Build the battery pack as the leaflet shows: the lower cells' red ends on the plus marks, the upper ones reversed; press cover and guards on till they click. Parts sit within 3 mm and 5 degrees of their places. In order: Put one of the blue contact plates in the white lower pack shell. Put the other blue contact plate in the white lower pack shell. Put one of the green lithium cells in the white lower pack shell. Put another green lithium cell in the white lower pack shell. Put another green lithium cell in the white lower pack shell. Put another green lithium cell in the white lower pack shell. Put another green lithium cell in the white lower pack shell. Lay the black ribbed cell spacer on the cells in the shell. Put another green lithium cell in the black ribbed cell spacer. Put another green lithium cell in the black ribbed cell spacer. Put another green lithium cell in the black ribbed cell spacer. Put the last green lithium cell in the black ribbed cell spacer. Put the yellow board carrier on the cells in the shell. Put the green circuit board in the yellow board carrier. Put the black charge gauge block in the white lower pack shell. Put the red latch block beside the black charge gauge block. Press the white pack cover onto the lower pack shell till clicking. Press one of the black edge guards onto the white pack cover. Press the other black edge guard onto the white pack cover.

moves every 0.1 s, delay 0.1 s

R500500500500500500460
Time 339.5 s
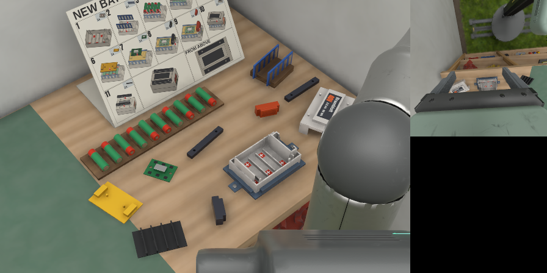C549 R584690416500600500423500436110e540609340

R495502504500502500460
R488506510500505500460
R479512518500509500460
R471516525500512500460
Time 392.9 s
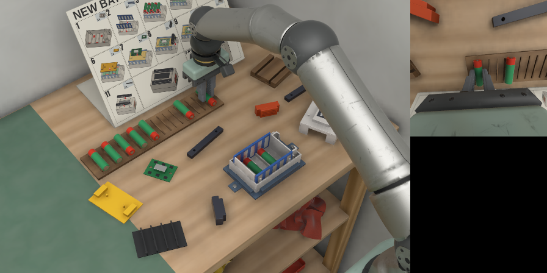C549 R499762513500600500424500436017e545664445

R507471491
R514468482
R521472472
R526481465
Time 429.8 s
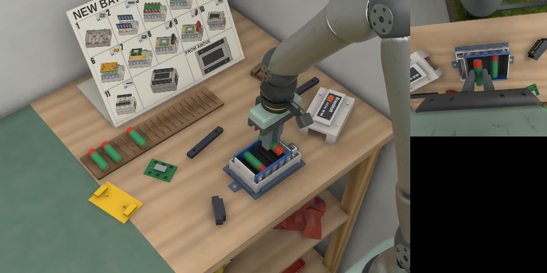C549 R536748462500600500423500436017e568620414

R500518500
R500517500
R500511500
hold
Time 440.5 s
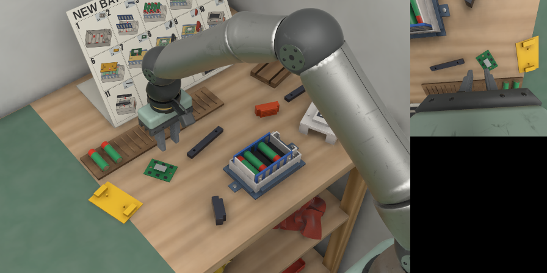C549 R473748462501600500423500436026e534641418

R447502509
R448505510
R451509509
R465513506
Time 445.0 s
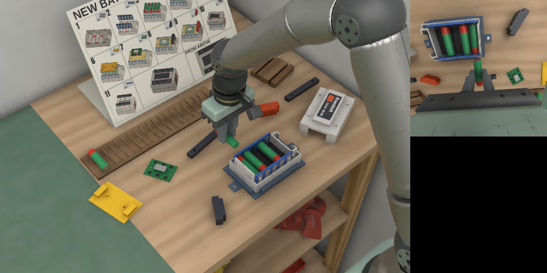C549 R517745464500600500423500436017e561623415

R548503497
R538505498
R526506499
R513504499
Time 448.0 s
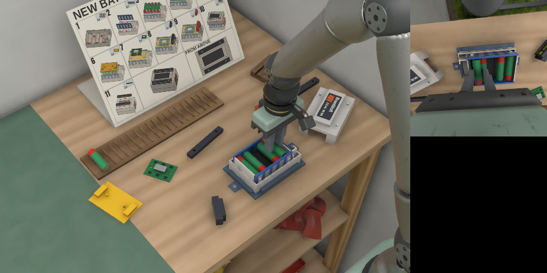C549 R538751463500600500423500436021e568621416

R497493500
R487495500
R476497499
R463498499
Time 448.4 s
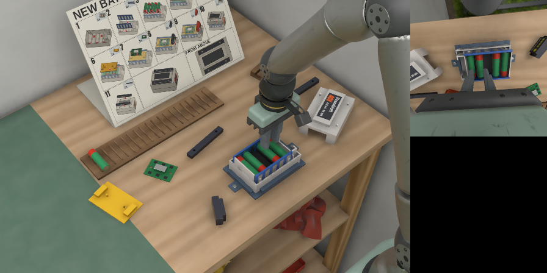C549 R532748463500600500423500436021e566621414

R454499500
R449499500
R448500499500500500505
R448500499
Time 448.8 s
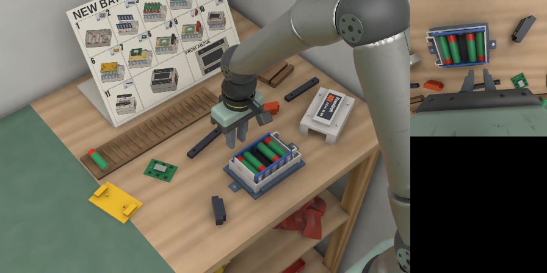C549 R511748463500600500423500436026e555626416

R448500500
R448500500
R448500499
R448500499
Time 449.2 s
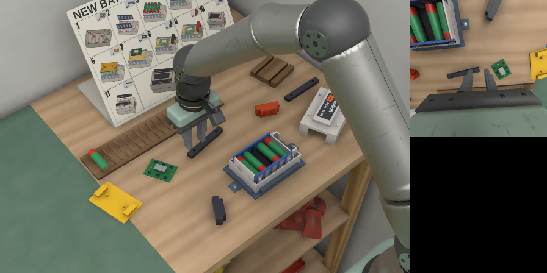C549 R487748462500600500423500436026e543634417

R449500500
R449500500
R448501499
R448502499
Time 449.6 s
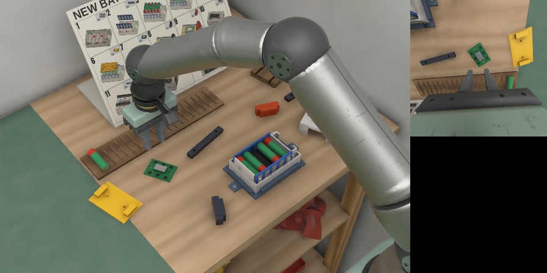C549 R464748462501600500423500436026e530646418

R449503500
R450505500500499501500
R454509500
R466512500
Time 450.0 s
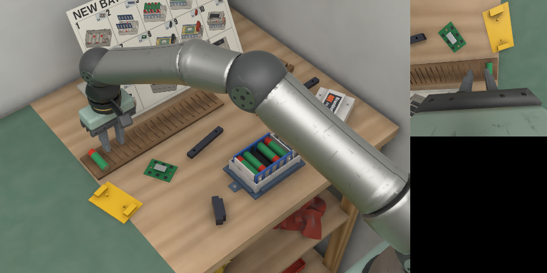C549 R443750462500600499424500435026e517664419

R480514500
R491509500
R497503500501500500500
hold
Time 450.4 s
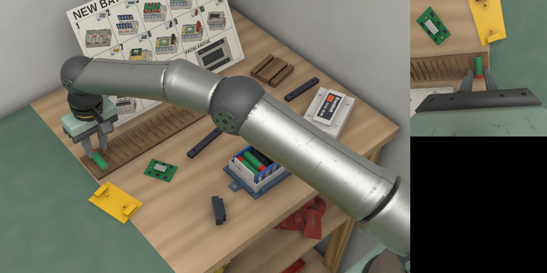C549 R437754461500600500424500435026e513673418

hold
hold
R500508500
R499516500
R499519500
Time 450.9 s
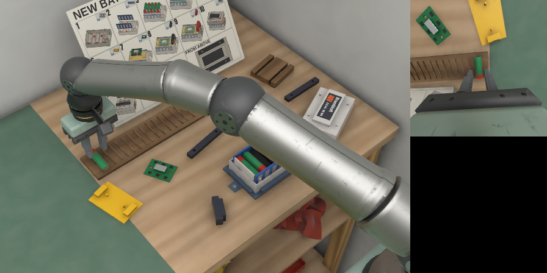C549 R437757461500600500424500435026e513674418

R499516500
R500510500
hold
hold
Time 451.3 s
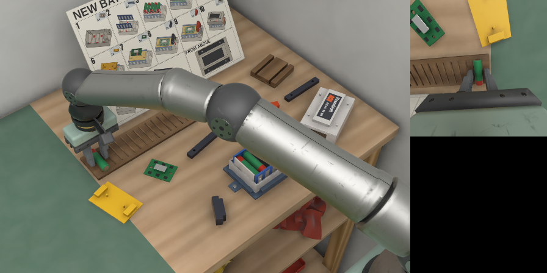C549 R437762461500600500424500435026e512677419

R500500500500500500487
hold
hold
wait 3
R501489500
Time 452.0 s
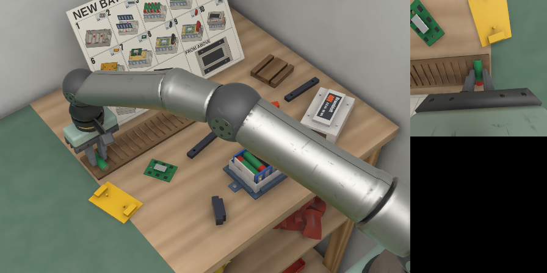C549 R437762461500600500424500435017e512677419

R504478500
R515469499
R528467498
R541472498
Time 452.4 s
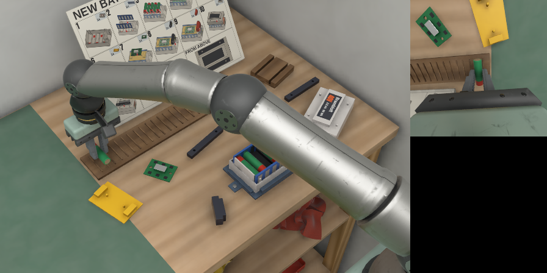C549 R442752461500600500424500435017e518662418

R549483498
R553491499
R554495498
R554499498
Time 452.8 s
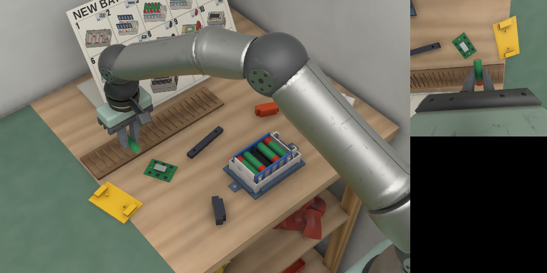C549 R463745461500600500424500435017e532642416

R553500498
R553500498499501500500
R553499498
R553499498
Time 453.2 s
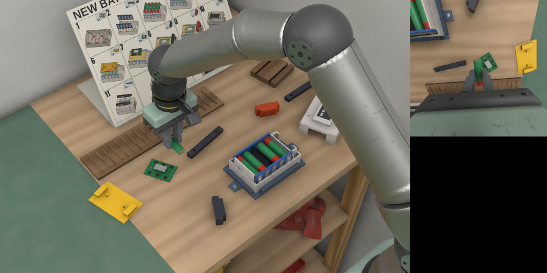C549 R487745460499600500423499436017e545631415

R554500498
R554500498
R553500498
R552501498
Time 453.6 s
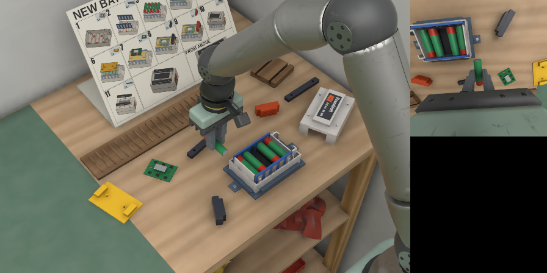C549 R511745459499600500423499436017e558623412

R550503498
R539505499
R525506499
R512504499
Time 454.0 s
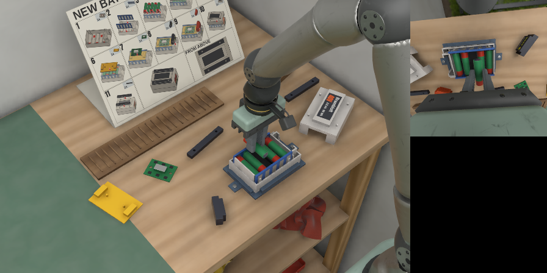C549 R530747458500600500423499436017e565620411

hold
R500500500
hold
hold
hold
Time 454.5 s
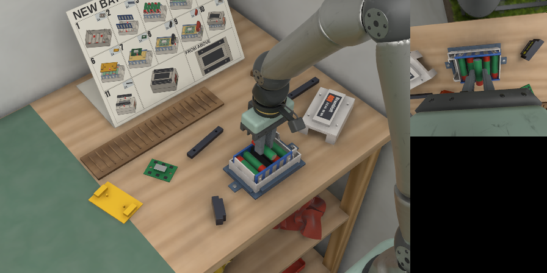C549 R532748458500600500423500436017e566619411

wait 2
R500505500
R500510500500500499500
R500513500
R500512500
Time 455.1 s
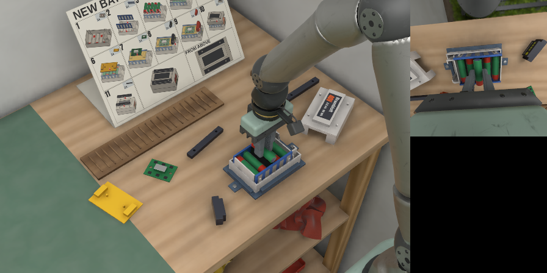C549 R532751458501600499423500436017e564621413

R500508500
hold
hold
R500500500500500500510
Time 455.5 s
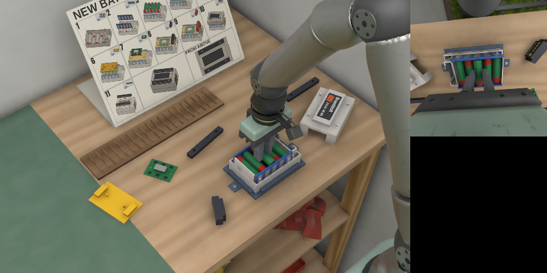C549 R532753458501600500423500436017e563622414

R500500500500500500504
hold
hold
hold
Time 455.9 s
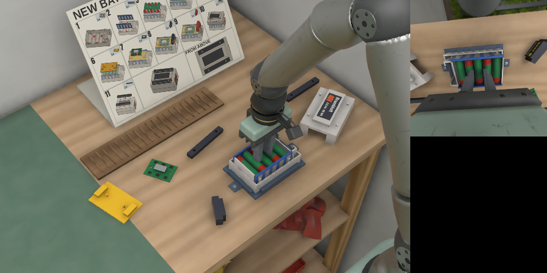C549 R532753458501600500423500436021e563622414

hold
R500497500
R499493500
R495489499500502500500
R488488497500505500500
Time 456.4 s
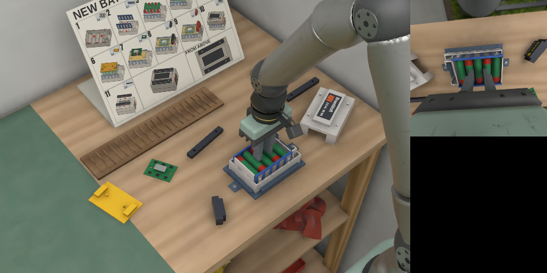C549 R531751458501600500423500436021e564621413

R474491492500512500500
R460495488500519500540
R450498486500523500540
R448500485500524500540
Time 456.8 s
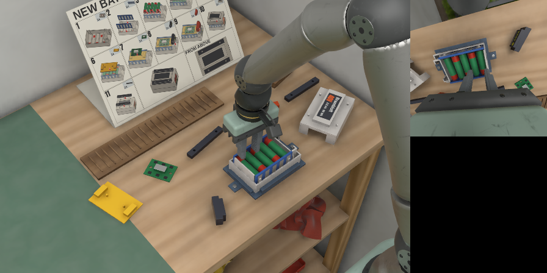C549 R518748454501600500411500455057e555622409

R447500485500524500540
R448500485500524500528e472511493
R448500485500524501500
R448500485501524501500
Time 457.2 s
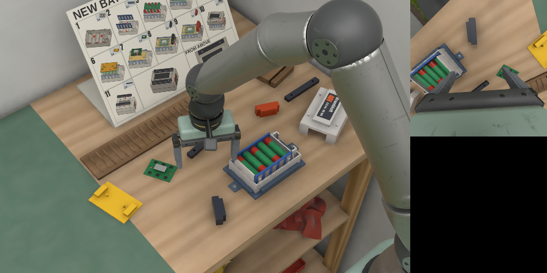C549 R494748447501600499400501490110e542627405

R447500484501524500500
R448500485500524500500
R448501486500524501500
R448502485500524501500
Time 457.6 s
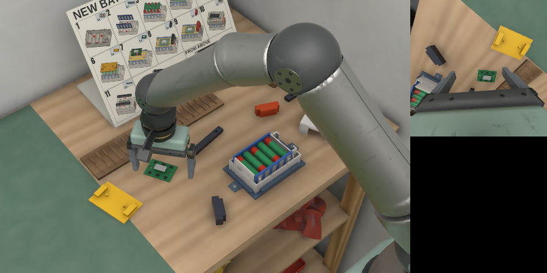C549 R471748441501600500404501527110e529635399

R451509486500523500500
R457516488501520500500
R473522492501513501500
R488522496
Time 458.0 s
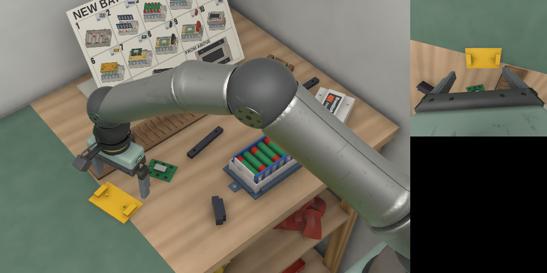C549 R451753434501600500417501556110e516647395

R497513500500501501500
R499504500
hold
R500500501500500500500
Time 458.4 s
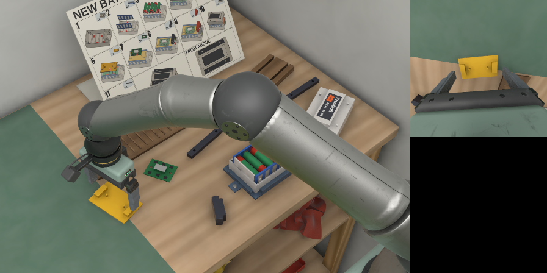C549 R450757434500600500419500558110e515649396

hold
R501500500
hold
R500500500
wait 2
R500507500
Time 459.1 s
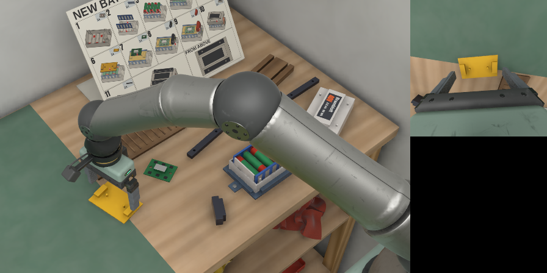C549 R450757434500600500419500558110e515649396

R500513501
R500516501
R500514500
R500508500
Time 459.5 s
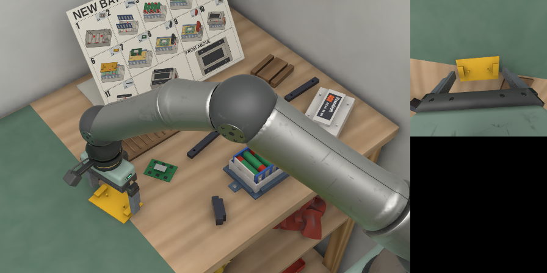C549 R450763434500600500419500558110e513652396

hold
hold
R500500500500500500485
hold
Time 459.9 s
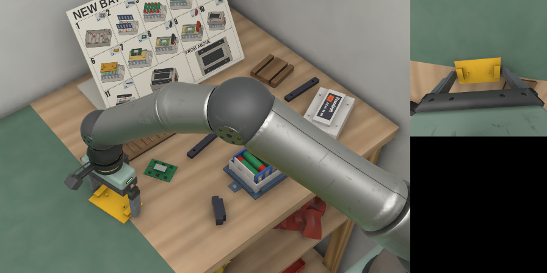C549 R450764434500600500419500558110e513653397

hold
hold
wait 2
R501490500
R502479500500499500500
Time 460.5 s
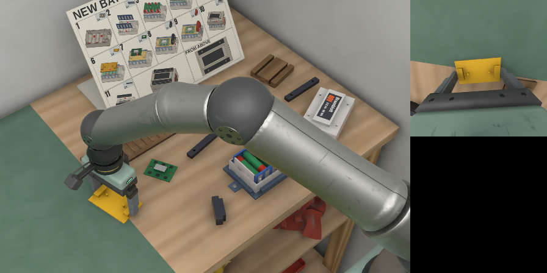C549 R450764434500600500419500558099e513652396

R509468502500496500500
R518463505500492500500
R530467509499486501500
R539476512499482501500
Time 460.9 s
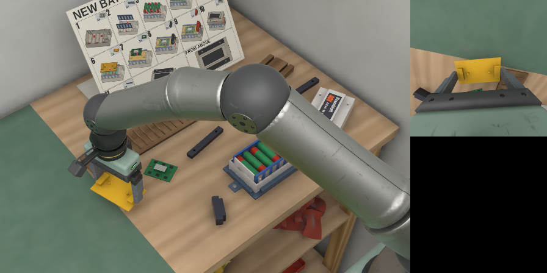C549 R455750436499600500414499550099e523640396

R545487513499479500500
R547494513499478500500
R548498514500478501500
R548499514500478501500
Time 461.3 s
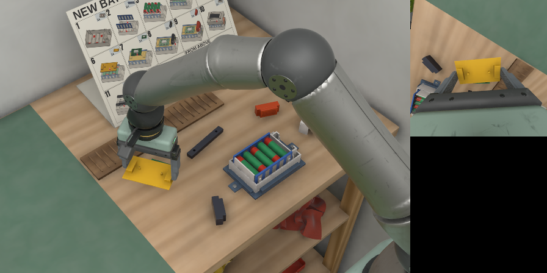C549 R475745442498600499402498520099e536630401

R549500513499478501500
R548500514499478501500
R548499514500478501500
R548499514500478501500
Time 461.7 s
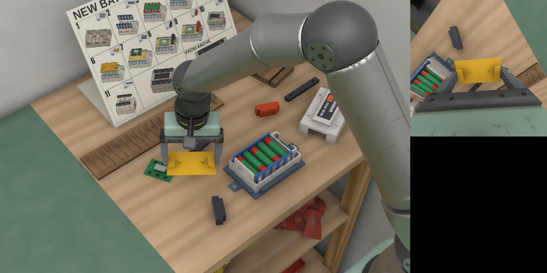C549 R497745448496600497401496486099e550623406

R549500514500478501500
R549501514500478501500
R547502513500478501500
R543503512500480501500
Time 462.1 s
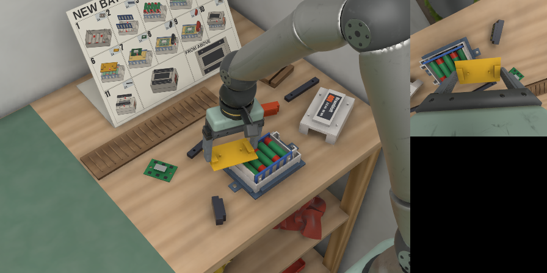C549 R518745454495600496411494454099e563620410

R533505510500484501500
R523506506500490501500
R511504503500495500500
R503501501
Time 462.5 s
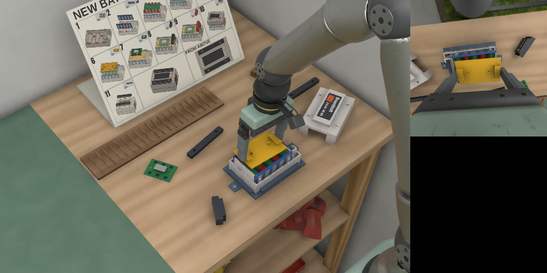C549 R532747458494600495423493437099e568619413

hold
hold
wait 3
R500501500
R500504500
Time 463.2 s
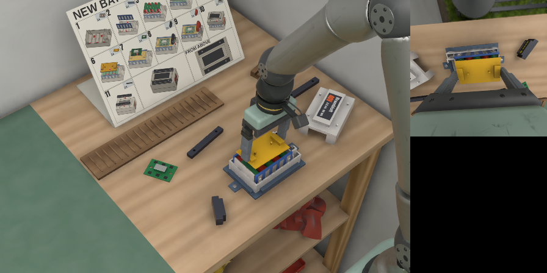C549 R532747458495600495423493436099e568620413

R501505500
R501505499
R500504500
R500504500
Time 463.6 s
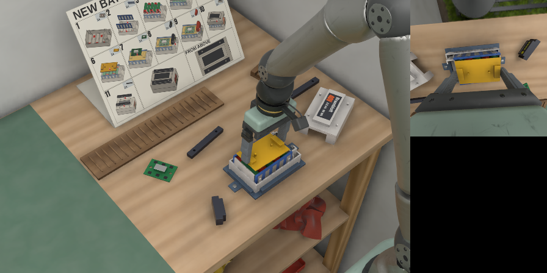C549 R532749458495600495423493436099e568620414

R500503500501500500500
R501502500501500499500
R500501501501500499500
R500501501501500499500
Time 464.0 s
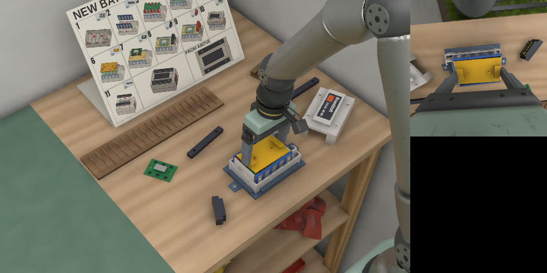C549 R532750458496600496423494436099e567621414

R500501500501500499500
R500501500501500498500
R500501500501500498500
R500501500501500499500
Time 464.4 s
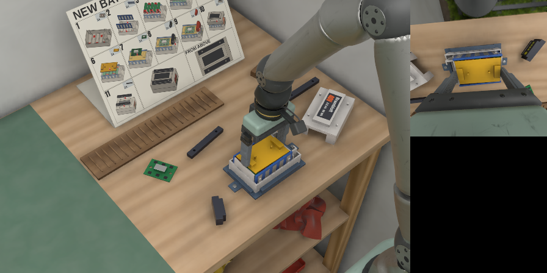C549 R532751458498600498423497436099e565621414

R500501500501500499500
R500502500501500499500
R500503500501500499500
R500503499
